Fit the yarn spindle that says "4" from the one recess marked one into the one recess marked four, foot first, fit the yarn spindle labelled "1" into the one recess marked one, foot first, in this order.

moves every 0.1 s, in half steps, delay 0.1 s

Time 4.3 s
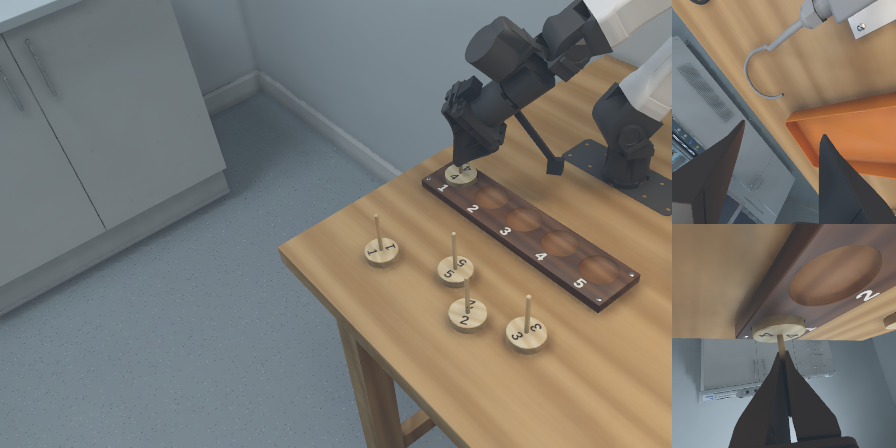C543 R521669456429567522472501404005 L613653287455585473587536467075

R558482448501474477500
R570492426502464476500
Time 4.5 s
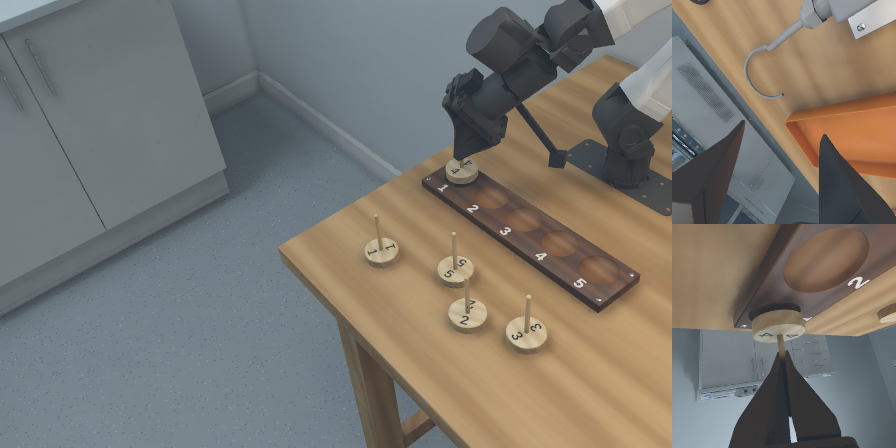C543 R523666453429568518476502403005 L613653287455585473587536467075

R574496412502460476500
R571500403504458477500
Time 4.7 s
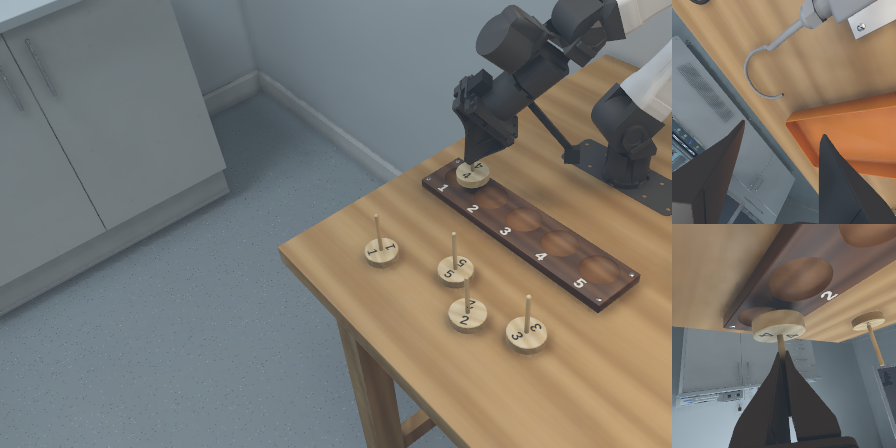C543 R527665446430571510489503401005 L613653287455585473587536467075

R568502398504458477500
R568502398503458480500
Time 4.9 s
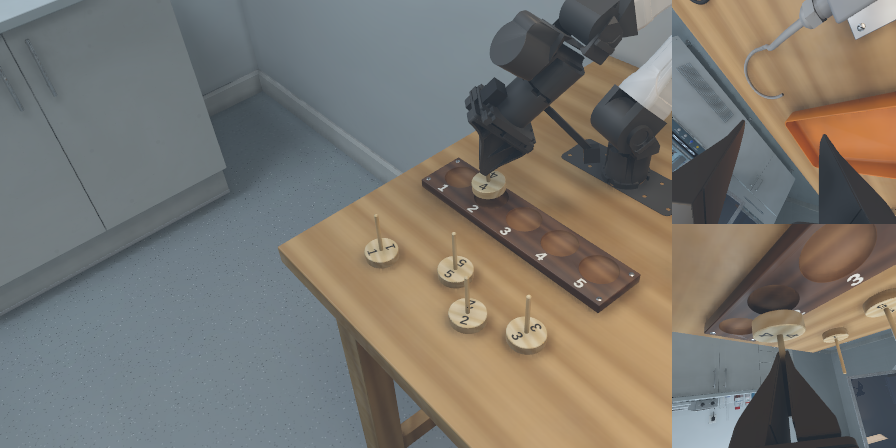C543 R531664437433574501503503400005 L613653287455585473587536467075

R573502399503458480500
R578502405503456483500
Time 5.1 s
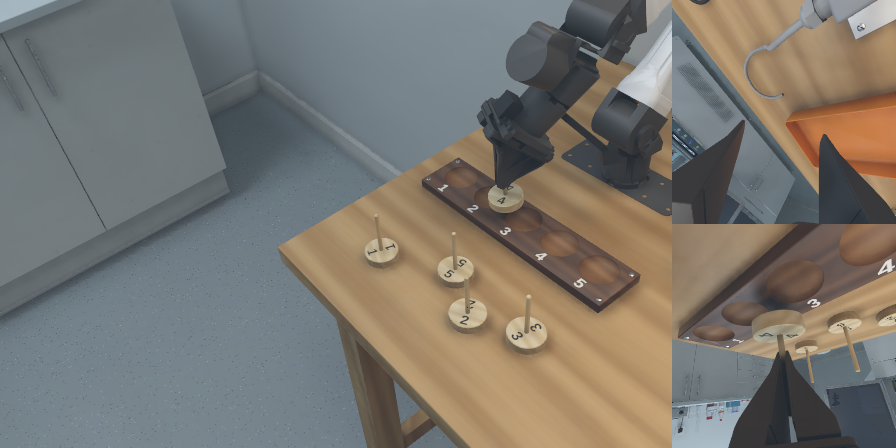C543 R536664428436577492517503401005 L613653287455585473587536467075

R581504411502456484500
R572510427502462487500
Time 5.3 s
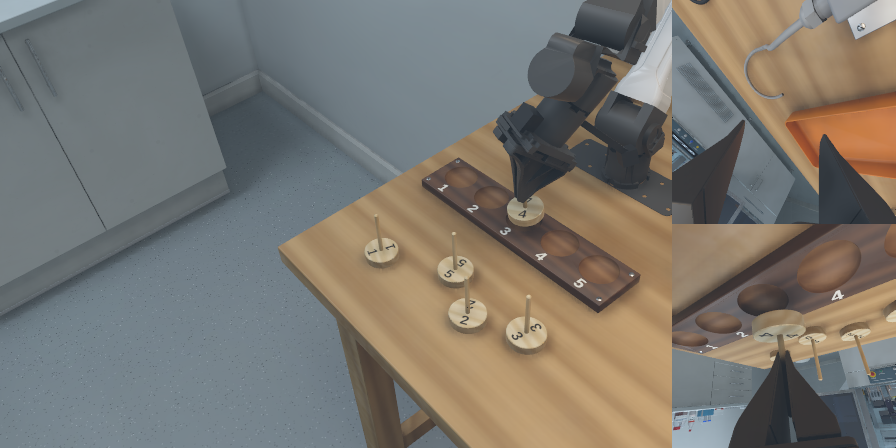C543 R542664420441579483530503405005 L613653287455585473587536467075

R558514445499468490500
R535512467
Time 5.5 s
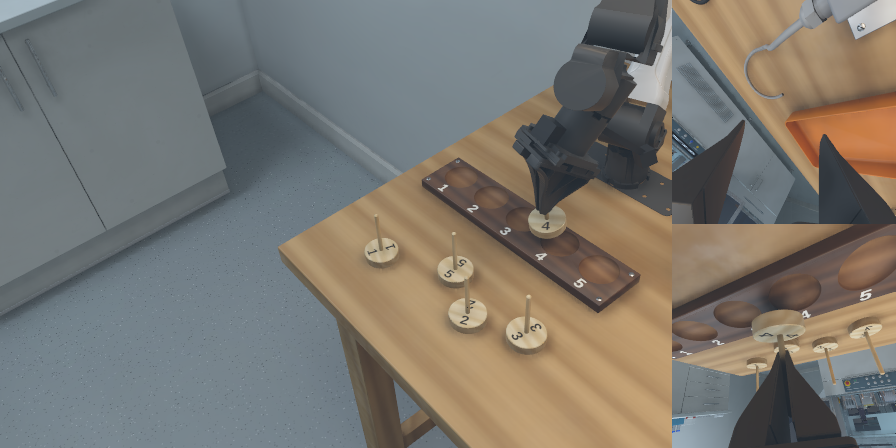C543 R547665415445581478540502409005 L613653287455585473587536467075

R518508484499492496500
hold
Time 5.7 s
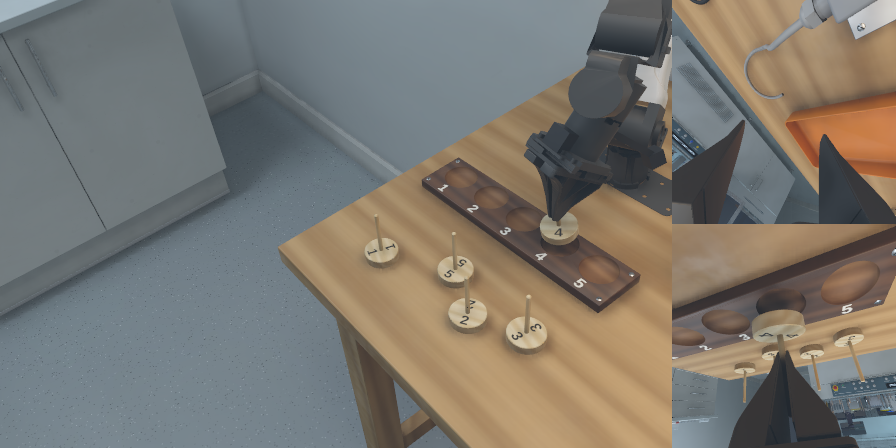C543 R549666413447581476544502410005 L613653287455585473587536467075

hold
R503510492494500497500
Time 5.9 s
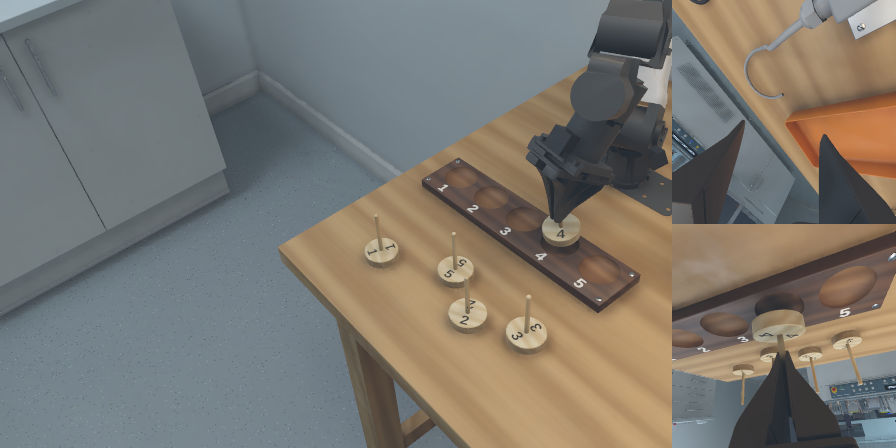C543 R549666413447582476544502410005 L613653287455585473587536467075

R503518489492500494500
R502522487492498494500
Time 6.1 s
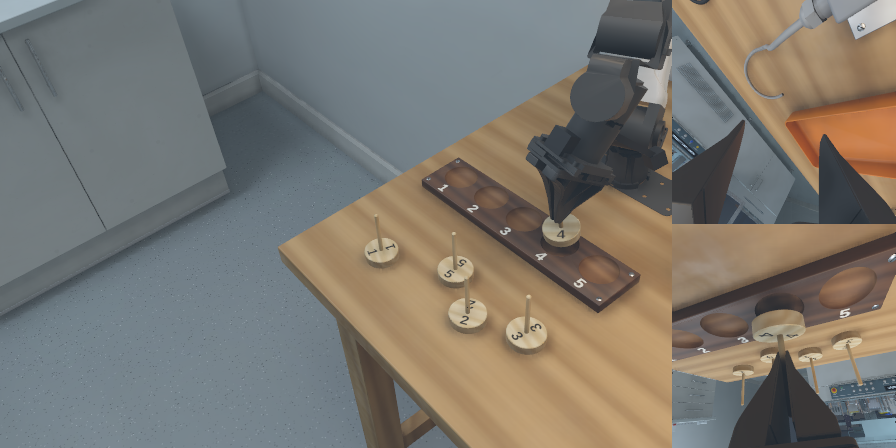C543 R550667413448582476544501410005 L613653287455585473587536467075

R496518487494498497500
R489510485494496500500
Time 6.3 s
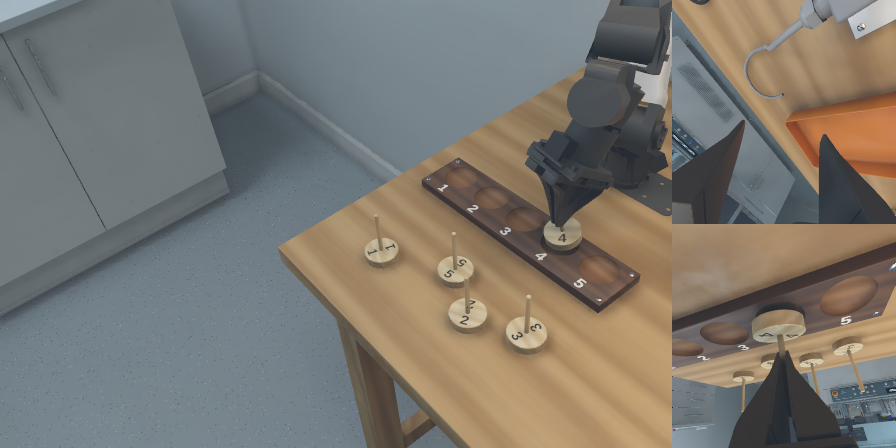C543 R550669413450583475544500410005 L613653287455585473587536467075

R484506485496496504500
R479502489495500510500
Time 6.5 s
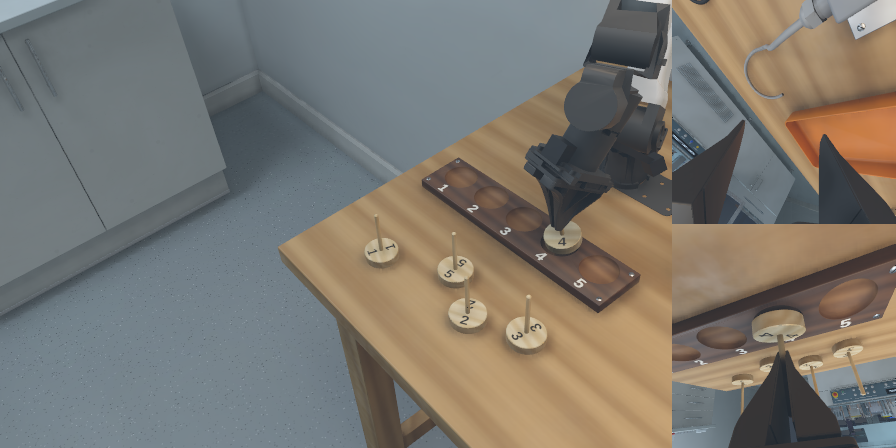C543 R549670413450583475544499410005 L613653287455585473587536467075

R479500492495504515500
R484498498491508525500
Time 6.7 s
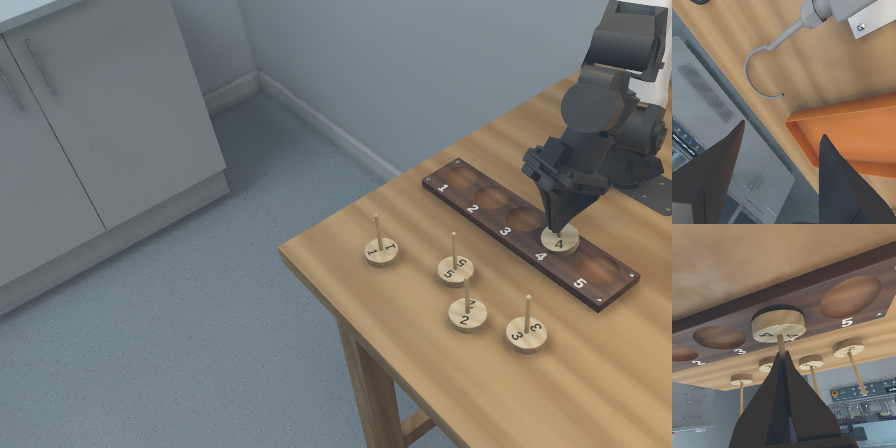C543 R549670412449582474544499410005 L613653287455585473587536467075

R489498502486510532500
R498502504485508533500
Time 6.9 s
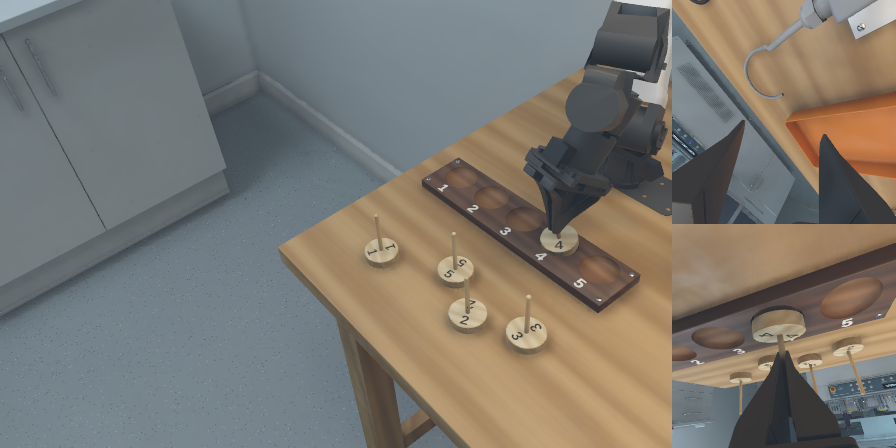C543 R549671412445579473544500410005 L613653287455585473587536467075

R501502501485506528500
R500500500
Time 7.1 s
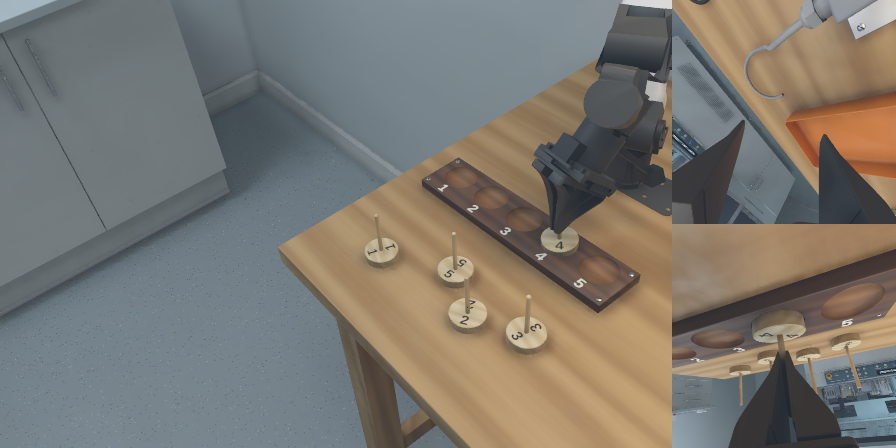C543 R550671413439573470545500410005 L613653287455585473587536467075

R499498499
hold
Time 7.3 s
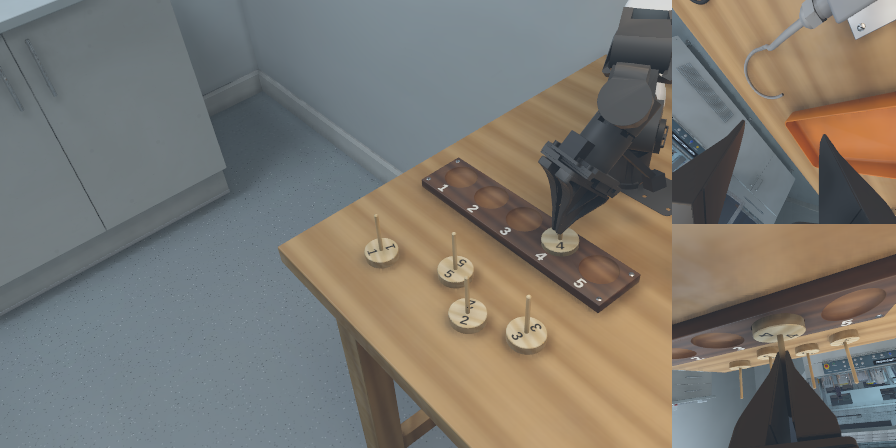C543 R550671413436570469544500410005 L613653287455585473587536467075

hold
R494498500497504503537
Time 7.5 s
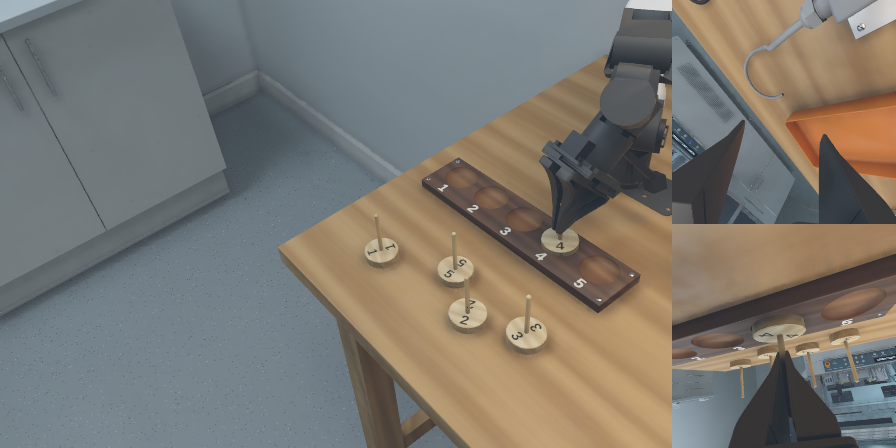C543 R550671413436570469544500410005 L613653287455585473587536467075

hold
hold
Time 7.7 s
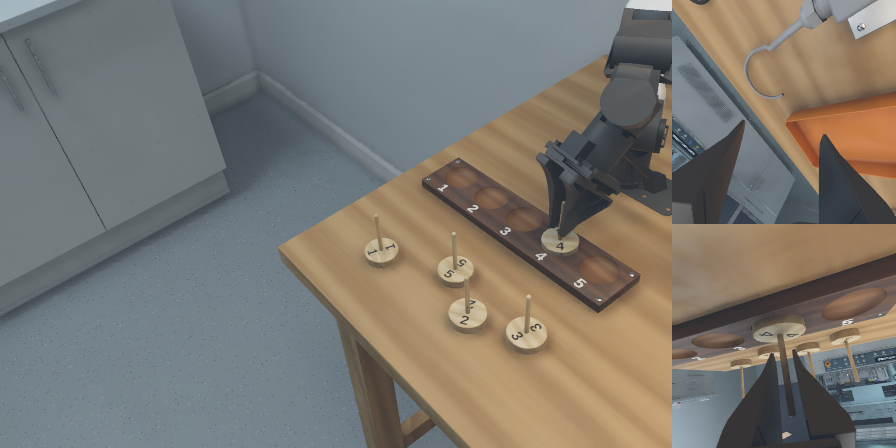C543 R550671413436570469543500410040 L613653287455585473587536467075

hold
R497494497
R500474497499498501500
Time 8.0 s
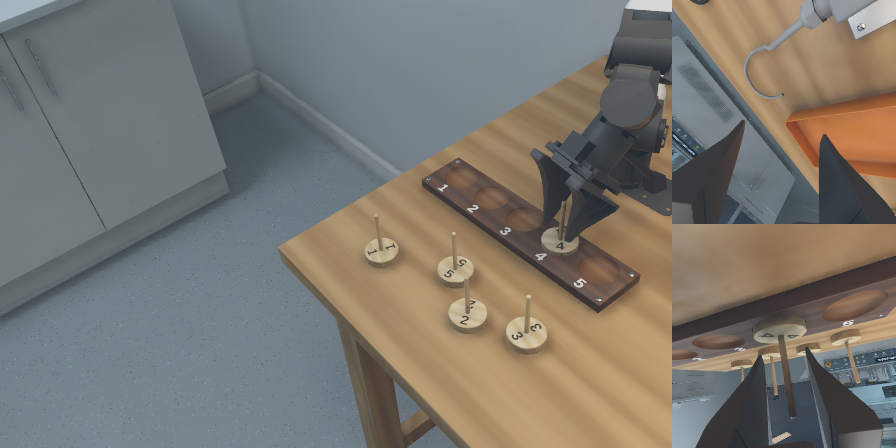C543 R550671413436570469543500410042 L613653287455585473587536467075

R496448493497496503500
R458428473493490510500
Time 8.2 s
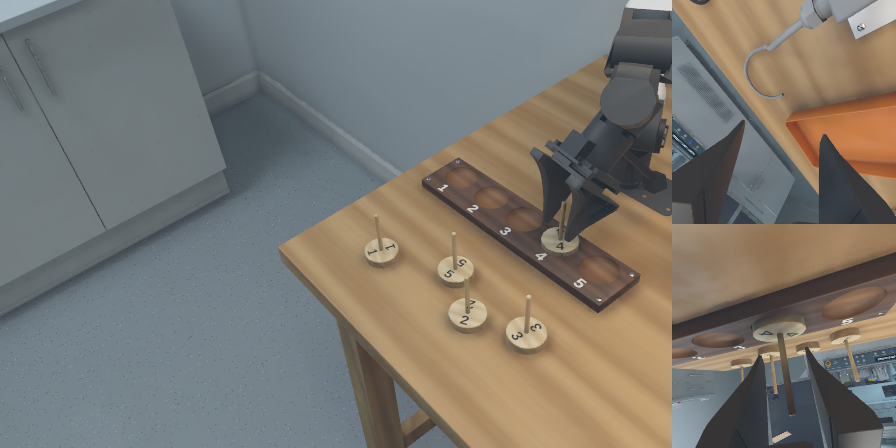C543 R549668412435568467543499410042 L613653287455585473587536467075

R416426460491486514500
R381446472492486518500
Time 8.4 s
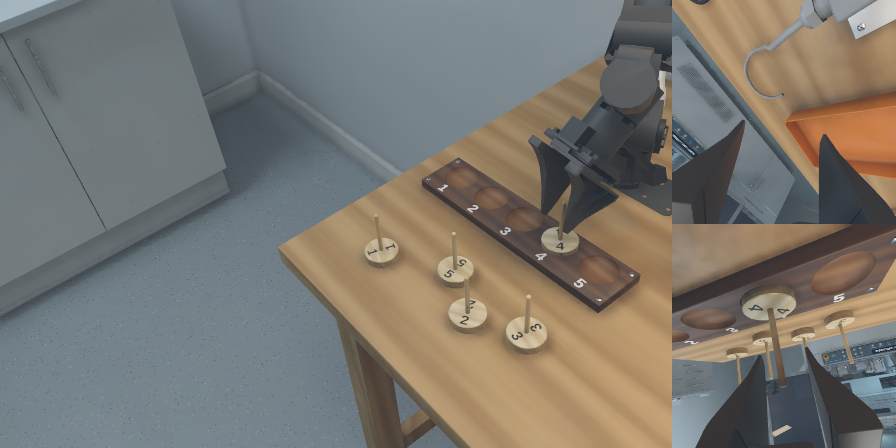C543 R545663411433567468542499409042 L613653287455585473587536467075

R362462484489486521500
R355478507491490522500
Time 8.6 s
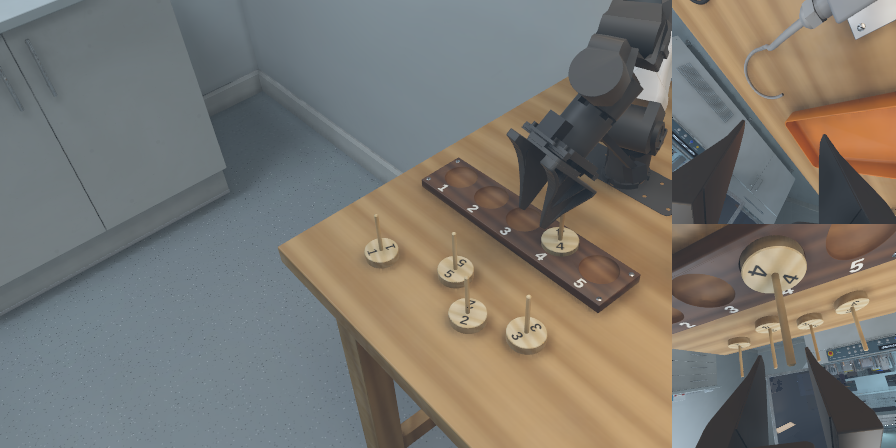C543 R536661412431566469541499409042 L613653287455585473587536467075

R355484521492492524500
R353486528492496524500
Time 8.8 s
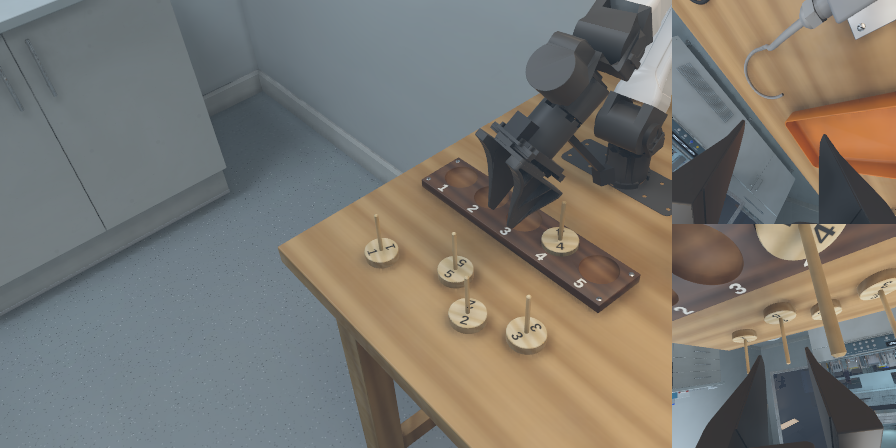C543 R526662415429564470539499408042 L613653287455585473587536467075

R352490529492498524500
R349494529494502522500
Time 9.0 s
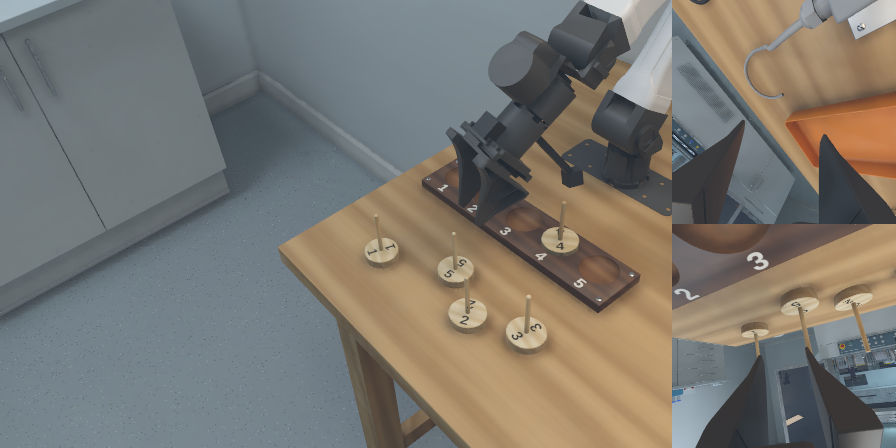C543 R516663419427562472536500407042 L613653287455585473587536467075

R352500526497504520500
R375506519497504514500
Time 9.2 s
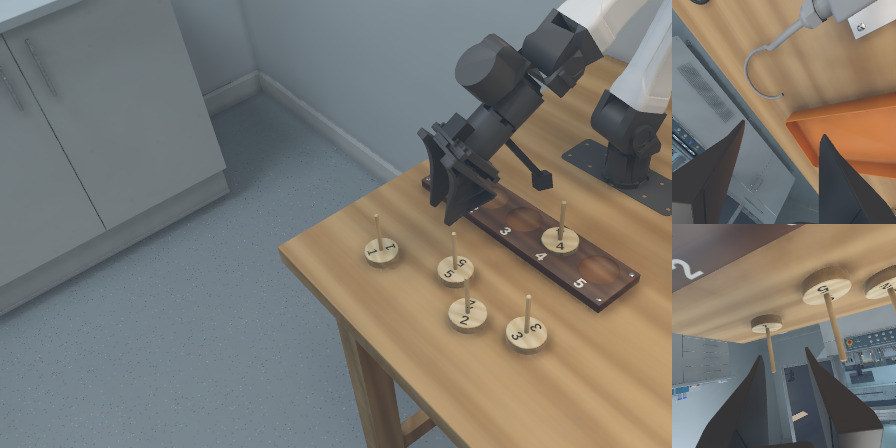C543 R506665422426561473534500406042 L613653287455585473587536467075

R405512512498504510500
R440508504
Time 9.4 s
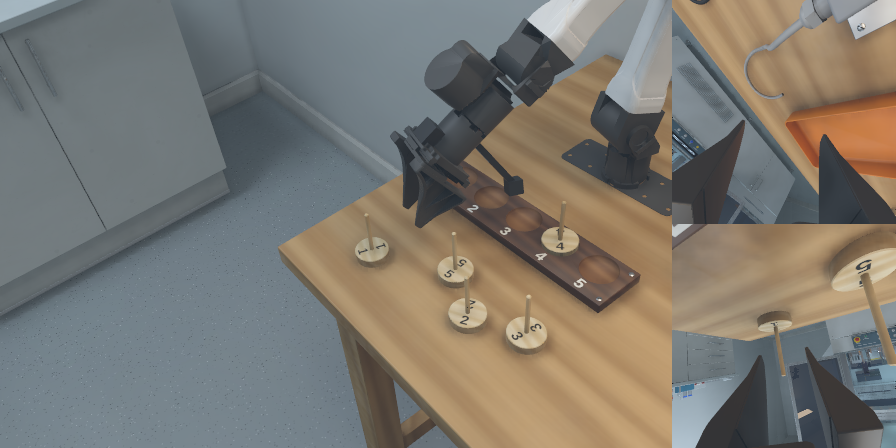C543 R498667424424560475532500405042 L613653287455585473587536467075

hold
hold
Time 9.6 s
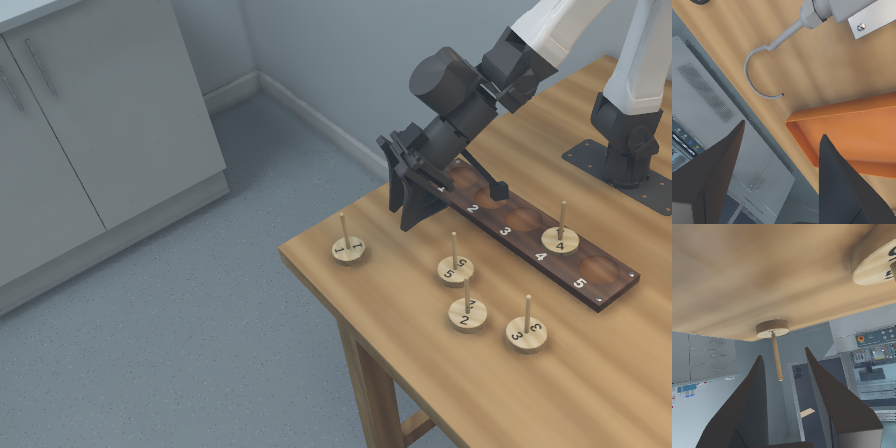C543 R495668425424560476531500405042 L613653287455585473587536467075

hold
R456482511498508507500
